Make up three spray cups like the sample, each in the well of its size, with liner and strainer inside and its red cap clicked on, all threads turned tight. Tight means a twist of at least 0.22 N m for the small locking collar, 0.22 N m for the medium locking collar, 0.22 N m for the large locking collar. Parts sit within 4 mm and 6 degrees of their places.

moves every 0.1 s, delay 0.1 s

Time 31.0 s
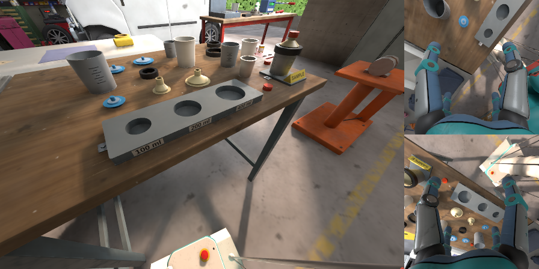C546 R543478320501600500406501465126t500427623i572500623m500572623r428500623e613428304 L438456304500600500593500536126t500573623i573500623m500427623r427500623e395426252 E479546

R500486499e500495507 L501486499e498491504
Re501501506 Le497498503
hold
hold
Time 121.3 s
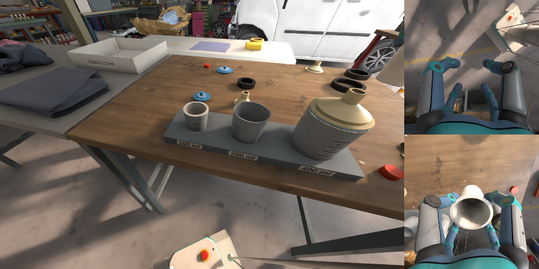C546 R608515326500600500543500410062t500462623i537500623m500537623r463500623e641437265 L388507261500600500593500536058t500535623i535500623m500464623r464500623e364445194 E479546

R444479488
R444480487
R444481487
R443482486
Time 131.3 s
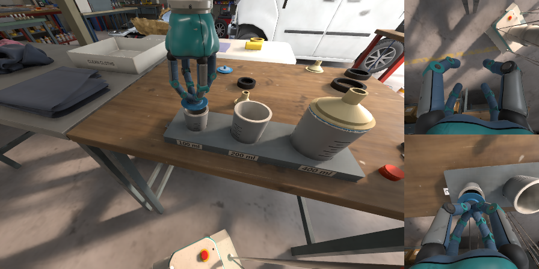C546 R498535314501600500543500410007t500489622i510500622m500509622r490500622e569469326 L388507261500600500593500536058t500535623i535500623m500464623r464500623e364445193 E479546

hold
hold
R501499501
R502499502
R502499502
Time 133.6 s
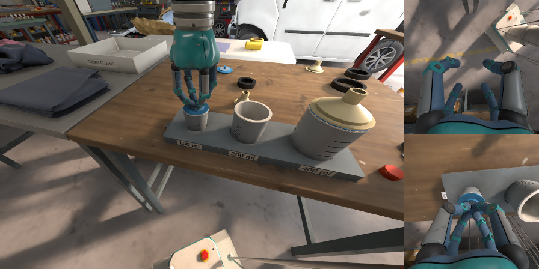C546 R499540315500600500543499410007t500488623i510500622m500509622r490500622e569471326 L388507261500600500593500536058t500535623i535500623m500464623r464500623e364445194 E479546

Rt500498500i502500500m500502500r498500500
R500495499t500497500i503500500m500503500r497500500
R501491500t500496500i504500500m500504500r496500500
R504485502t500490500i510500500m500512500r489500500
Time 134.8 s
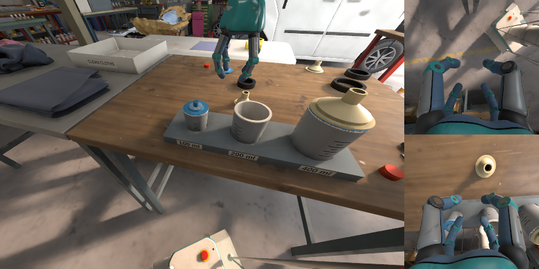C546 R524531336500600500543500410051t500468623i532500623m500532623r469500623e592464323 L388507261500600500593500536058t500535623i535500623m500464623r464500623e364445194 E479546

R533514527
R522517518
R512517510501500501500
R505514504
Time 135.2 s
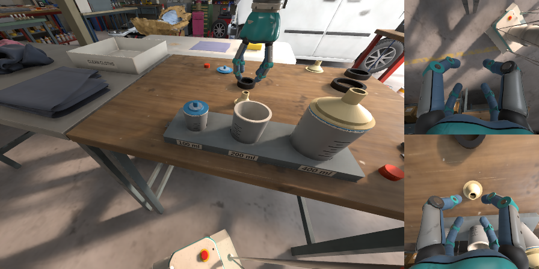C546 R536538346500600500543500410051t500468623i532500623m500532623r468500623e600466320 L388507261500600500593500536058t500535623i535500623m500464623r464500623e364445193 E479546

R502508501
hold
hold
hold
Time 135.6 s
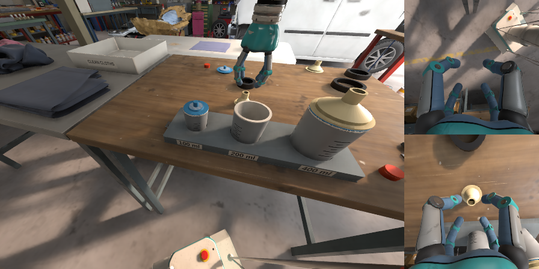C546 R537542347500600500543501410051t500468623i532500623m500532623r468500623e601468319 L388507261500600500593500536058t500535623i535500623m500464623r464500623e364445194 E479546

R500512499t500508500i491500500m500493500r509500500
R500525499t500511500i488500500m500489500r512500500e494510502
R500527498t500511500i488500500m500489500r513500500
R500520499t500512500i487500499m500489500r513500499
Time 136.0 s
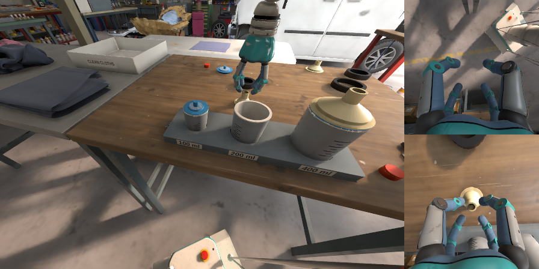C546 R536548347500600500543501410036t500476623i524500624m500525623r476500624e600470320 L388507261500600500593500536058t500535623i535500623m500464623r464500623e364444194 E479546

R501511499t500511500i488500499m500489500r512500499
R501504499t500505500i494500500m500490500r506500500
Ri500500499m500495500r500500499
Rt500503498i495500497m500497498r505500497
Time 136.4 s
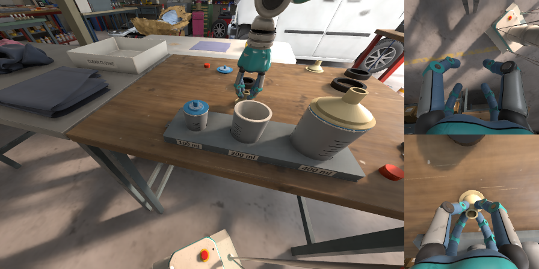C546 R536553347499600501543501410018t500484624i516500624m500516624r484500624e599473320 L388506261500600500593500536058t500535623i535500623m500464623r464500623e364445194 E479546

Rt500508496i490500495m500492495r510500495
Rt500511495i485500493m500488493r515500493
Rt500510495
R500495499m500488494
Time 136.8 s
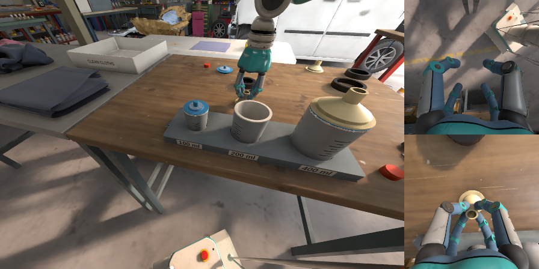C546 R537553346500600501543501410016t500486623i515500623m500516623r485500623e599473320 L388506261500600500593500536058t500535623i535500623m500464623r464500623e364445193 E479546

R500489499
R498480499
R495473496
R489467490
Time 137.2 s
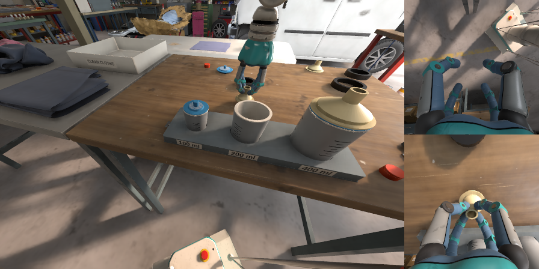C546 R536548346499600501543501410016t500486623i515500623m500516623r485500623e600471320 L388506261500600500593500536058t500535623i535500623m500464623r464500623e364445193 E479546

R483463483499500499500
R473464476
R465468469
R461474465
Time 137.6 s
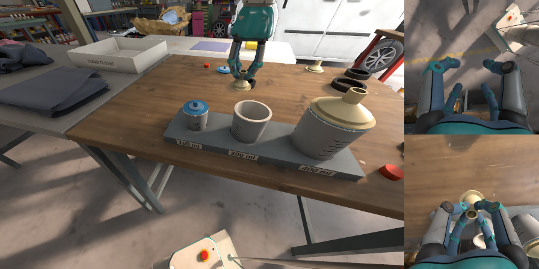C546 R527533338500600500543500410016t500486623i515500623m500516623r485500623e597465321 L388506261500600500593500536058t500535623i535500623m500464623r464500623e364445194 E479546

R459479463
R458484462
R457488462
R463497467e460501504
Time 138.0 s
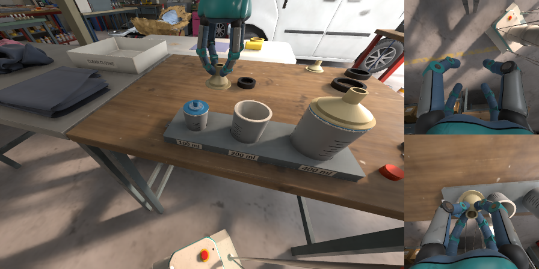C546 R509525323500600500543500410016t500486623i515500623m500516623r485500623e583463325 L388506261500600500593500536058t500535623i535500623m500464623r464500623e364445193 E479546

R471505474e468503502
R484511485
R495514494499500500500
R499509499
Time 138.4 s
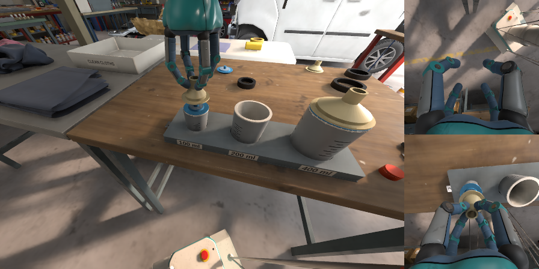C546 R499528314501600500543500410016t500486623i515500623m500516623r485500623e570464326 L388507261500600500593500536058t500535623i535500623m500464623r464500623e364445194 E479546

R500505500
hold
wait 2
R501499500
R501501501i487499494r513499494
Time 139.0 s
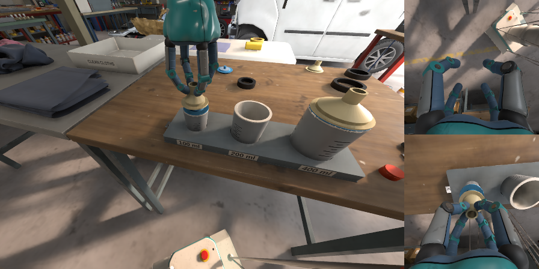C546 R498531314500600500543499410016t500486623i515500623m500516623r485500623e569466326 L388507261500600500593500536058t500535623i535500623m500464623r464500623e364445194 E479546

R501502502
R501503502
R501502503
R501502503
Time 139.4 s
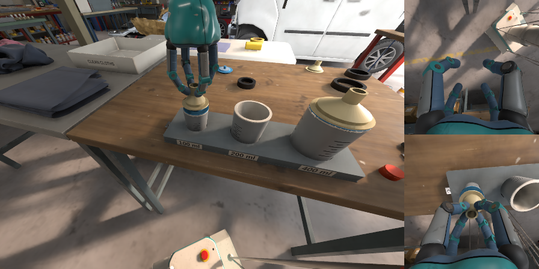C546 R499532315500600500543499410016t500486623i515500623m500516623r485500623e569467326 L388507261500600500593500536058t500535623i535500623m500464623r464500623e364445193 E479546

R501502502
R501503500
R500503499i487499494r513499494
R500503499i487499494r513499494
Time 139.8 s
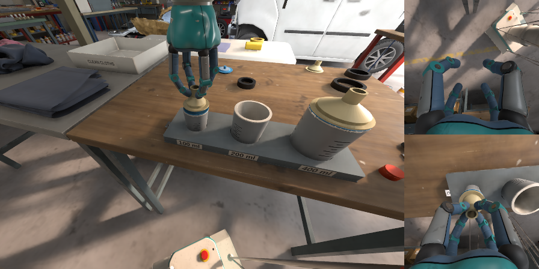C546 R499534316500600499543499410016t500486623i515500623m500516623r485500623e570468326 L388507261500600500593500536058t500535623i535500623m500464623r464500623e364445193 E479546

R500503499i487499494r513499494
R500503499i487499494r513499494
R500503499i487499494r513499494
R501504499i487499494r513499494
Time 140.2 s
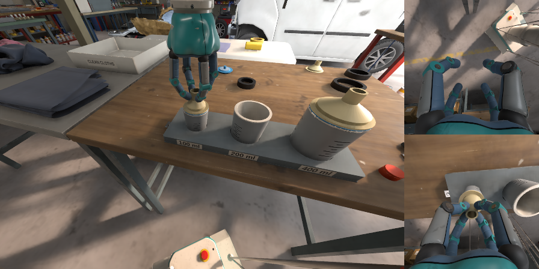C546 R499535316500600500543500410016t500486623i515500623m500516623r485500623e569469326 L388507261500600500593500536058t500535623i535500623m500464623r464500623e364445194 E479546

R501498499i487499494m500487494r513499494
Ri487499494r513499494
R500499500i487499494r513499494
Ri487498493m500487493r513498493
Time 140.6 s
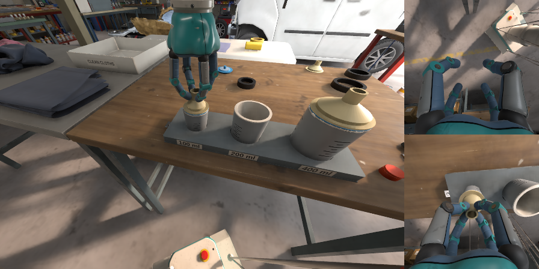C546 R499535316500600500543499410016t500486623i515500623m500516623r485500623e569469326 L388507261500600500593500536058t500535623i535500623m500464623r464500623e364445193 E479546

Ri487498493r513498493
Ri487498493r513498493
Rt500504498i493499497m500493497r507499497
R501498499t500501500i500500501m500500501r500500501
Rt500499500i501500500m500502500r499500500
Rt500497500i503500500m500503500r497500500
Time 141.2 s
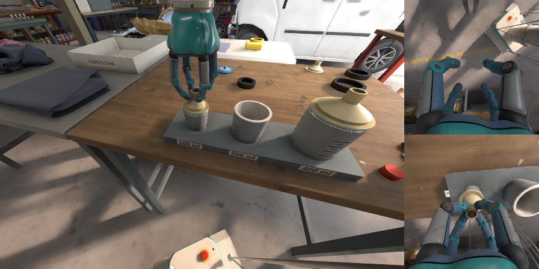C546 R499535316500600500543499410019t500485623i516500624m500517624r484500624e569469326 L388507261500600500593500536058t500535623i535500623m500464623r464500623e364445194 E479546

R500496499t500496499i504500499m500503499r496500499
R500493499t500492500i508500500m500507500r492500500
R501486501501494500500t500485500i515500500m500515500r484500500
R504478505501483500500t500478500i522500500m500522500r478500500
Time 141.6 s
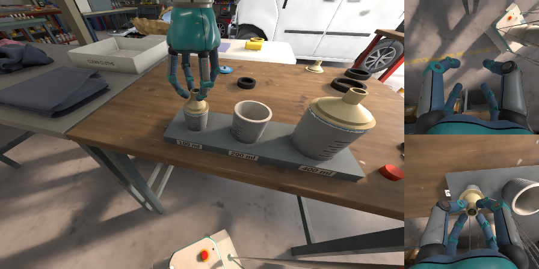C546 R499533316501600500544499410030t500479623i521500623m500522623r479500623e570468326 L388507261500600500593500536058t500535623i535500623m500464623r464500623e364445193 E479546

R512476516500475500500t500474500i526500500m500527500r474500500
R525480532500473500500t500476500i525500500m500524500r475500500
R534488543500473501500
R537498547500472501500
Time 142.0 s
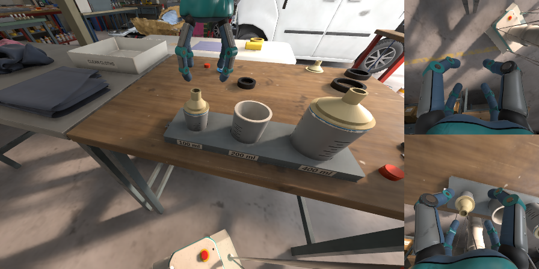C546 R504525323501600500569500428081t500452623i546500624m500546624r454500624e576462326 L388507261500600500593500536058t500535623i535500623m500464623r464500623e364445194 E479546

R537506548501472500500
R537510549501472500500m500502500
R536512548501472500500
R536513547501472500500
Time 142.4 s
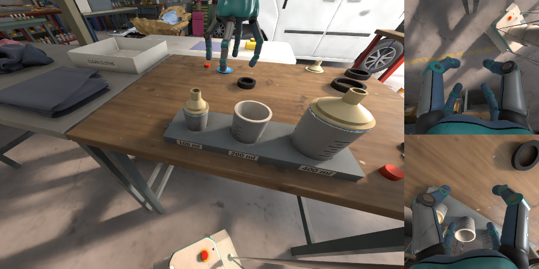C546 R522528346500600500594500465096t500445623i555500623m500554623r445500623e589463324 L388507261500600500593500536058t500535623i535500623m500464623r464500623e364445194 E479546

R536515547501472500500
R536517547501472500500
R533519543501472500500
R530520538501472500500
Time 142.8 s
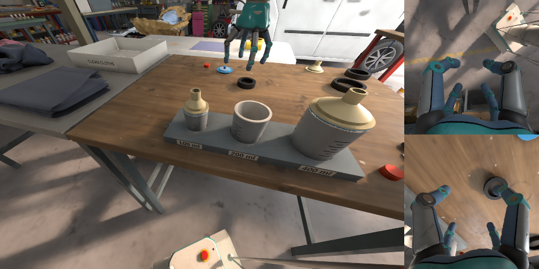C546 R537535367500600500600500505097t500445623i555500623m500555624r445500623e593467322 L388507261500600500593500536058t500535623i535500623m500464623r464500623e364445193 E479546

R523520530501472500500
R515520519501472500500
R507517510501476500500
R503512504501485500500
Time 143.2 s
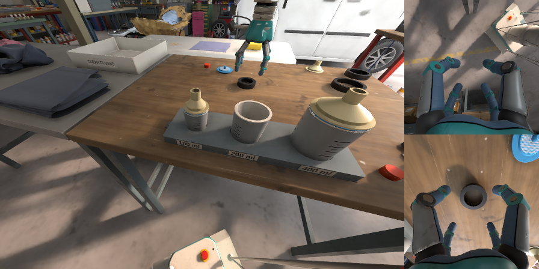C546 R546545378499600500590501544097t500445623i555500623m500555624r445500623e590473323 L388507261500600500593500536058t500535623i535500623m500464623r464500623e364445193 E479546

R501506500500493500500
hold
hold
hold
R499511499t500509500i492500500m500493500r508500500
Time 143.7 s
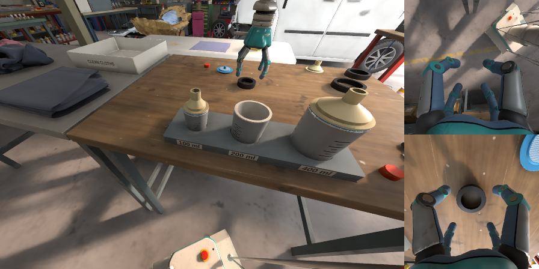C546 R546547378499600499585501553097t500445623i555500623m500555624r445500623e589475323 L388507261500600500593500536058t500535623i535500623m500464623r464500623e364445193 E479546

R499524498t500513500i488500500m500489500r511500500
R499526498i488500500m500489500r511500500
R500519499i488500500m500489500r511500500
R500511499t500503500i488500500m500488500r512500500
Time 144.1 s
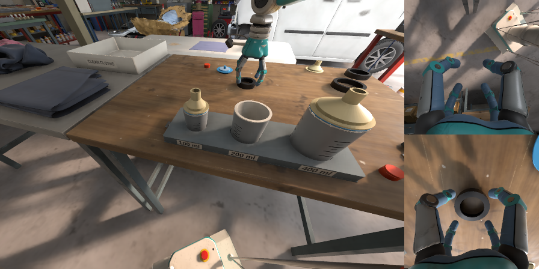C546 R546555378499600499585501552077t500456623i545500623m500546624r454500623e587479323 L388507261500600500593500536058t500535623i535500623m500464623r464500623e364445193 E479546

R500504499t500503500i488500500m500488500r512500500
Rt500511500i497500500m500489500r508500500
R500499499t500512500i500500499m500500499r499500500
Rt500506499i487500497m500487497r512500497
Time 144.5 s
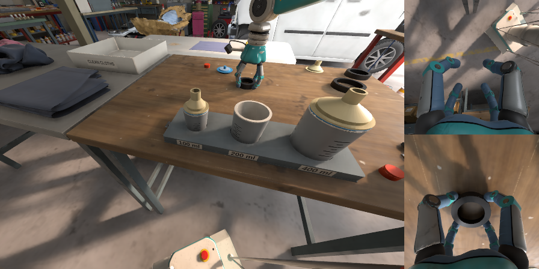C546 R546558378499600500585501552064t500461623i538500624m500538624r461500624e586481323 L388507261500600500593500536058t500535623i535500623m500464623r464500623e364445194 E479546

Rt500518493i466500487m500466486r533500487
Rt500530485i453500473m500451471r548500473
Rt500534483i451500469m500450468r550500469
R500496499t500533484
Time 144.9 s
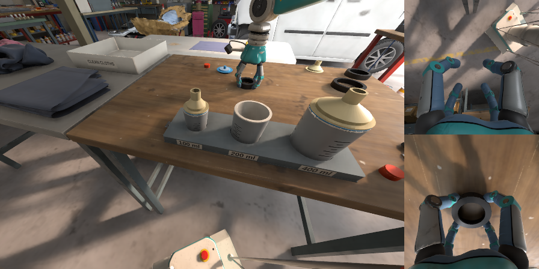C546 R546559378499600499585501552060t500463623i536500623m500537623r463500623e586481323 L388507261500600500593500536058t500535623i535500623m500464623r464500623e364445193 E479546

R500491499i452501470r549501470
R498484497501494500500t500532485i452501470r548501470
R495477492501484500500i452501470r548501470
R489472483500477500500
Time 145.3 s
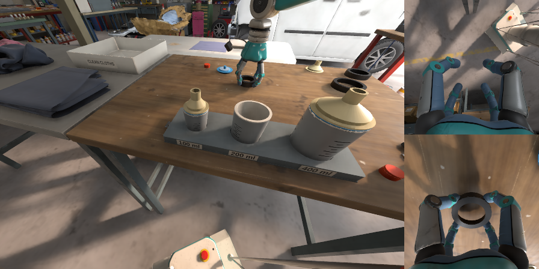C546 R545555378499600500583500555059t500464622i536500623m500537623r463500623e588479323 L388507261500600500593500536058t500535623i535500623m500464623r464500623e364445193 E479546

R482469474500474500500
R475469466500474500500i452501470r548501470
R469469459500474500500i452501470r548501470e505479500
R466470454500474500500i452502470r548502470
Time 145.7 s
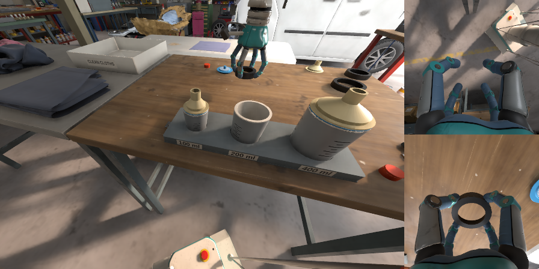C546 R538544368499600500559500581059t500464622i536500623m500537623r463500623e592472322 L388507261500600500593500536058t500535623i535500623m500464623r464500623e364445194 E479546

R466472452500474499500i452502470r548502470
R466475452500474500500i452502470r548502470
R465476452500474500500i452502470r548502470
R465478451500474500500i452502470r548502470
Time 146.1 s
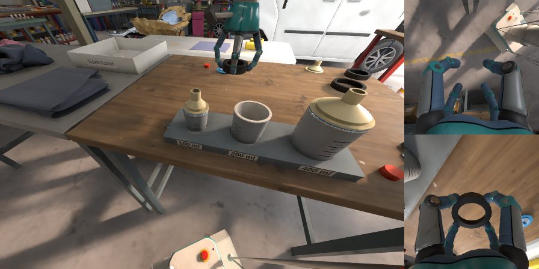C546 R523532348500600501523499597059t500464622i536500623m500537623r463500623e590465323 L388507261500600500593500536058t500535623i535500623m500464623r464500623e364445194 E479546

R463479450500474500500i452502470r548502470
R464485451500474500500i452502470r548502470
R464491450499474500500i452502470r548502470
R471504458499475500500i452503470r548503470
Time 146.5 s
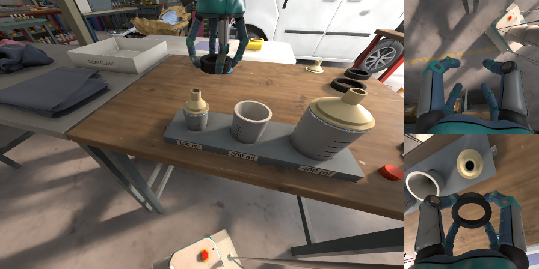C546 R508524327500600501484499599059t500464622i536500623m500537623r463500623e580462325 L388507261500600500593500536058t500535623i535500623m500464623r464500623e364445194 E479546

R482521475500474500500i452503470r548503470
R493529490500474501500i452503470r548503470
R499525497500475501500i452503470r548503470
R500516499500480500500i452503470r548503470
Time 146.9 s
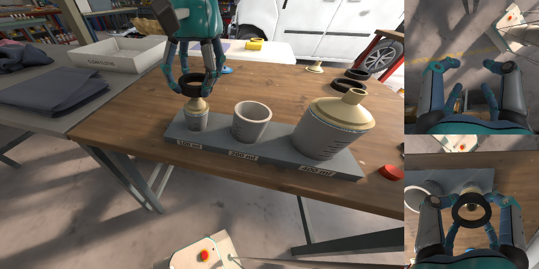C546 R499531315500600500448500585059t500464622i536500623m500537623r463500623e570467326 L388507261500600500593500536058t500535623i535500623m500464623r464500623e364445194 E479546

R500507499i452503470r548503470
R500502500i452503470r548503470
Ri452503470r548503470
Ri452503470r548503470
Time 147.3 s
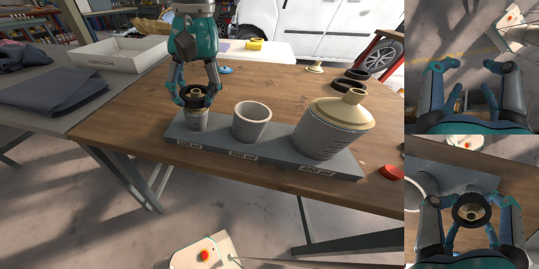C546 R499536315500600500434500575059t500464622i536500623m500537623r463500623e570469326 L388507261500600500593500536058t500535623i535500623m500464623r464500623e364445194 E479546

Ri452503470m500450468r548503470
Ri452503470r548503470
R501500499i452504470r548504470
R501501499i452504470r548504470
R500502499i452504470r548504470
R500503500i452504470r548504470
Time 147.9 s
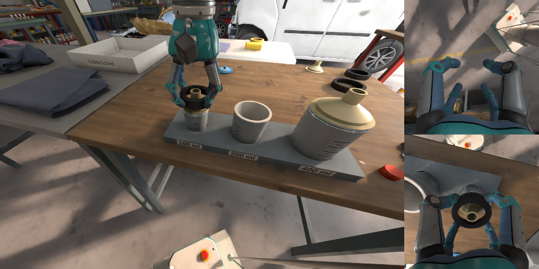C546 R499537315500600500434500575059t500464622i536500623m500537623r463500623e570470326 L388507261500600500593500536058t500535623i535500623m500464623r464500623e364445194 E479546

R500503500i452504470r548504470
R501503499i452504470m500450467r548504470
R501503499i452504470r548504470
R501503499t500531485i452504470r548504470
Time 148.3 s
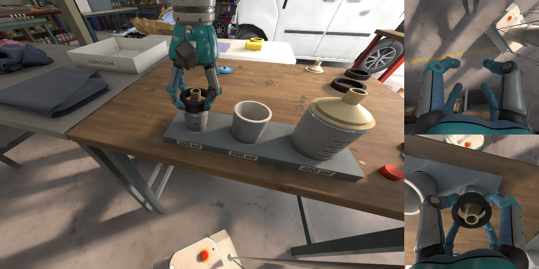C546 R499539316500600500434500575059t500464622i536500623m500537623r463500623e570471326 L388507261500600500593500536058t500535623i535500623m500464623r464500623e364445194 E479546

R500504500i452504470m500450468r548504470
R500504500i452504470r548504470
R500504499t500531486i452504470r548504470
R501504499i452504470m500450467r548504470
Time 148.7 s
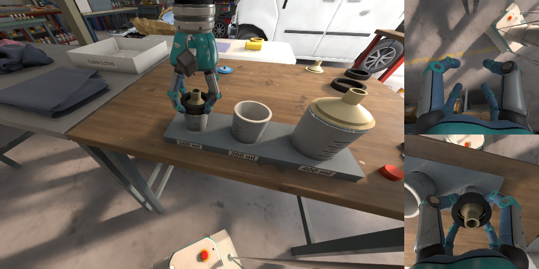C546 R499541316500600500434500575059t500464622i536500623m500537623r463500623e570472326 L388507261500600500593500536058t500535623i535500623m500464623r464500623e364445194 E479546

R501504499i452504470r548504470
R500503500i452504470r548504470
R500504500i452504470r548504470
R500499500i452504470m500450468r548504471
